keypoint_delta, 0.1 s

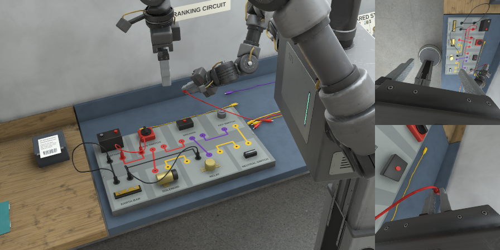R -55 962 1417, -76 55 35, -56 -82 11, 12. L -86 546 904, 0 100 0, -12 0 99, 110. Base. Camera 1135, -3 63 78, 100 5 0

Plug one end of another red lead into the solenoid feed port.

R466493470486499457500521462 L500500500 B500500500
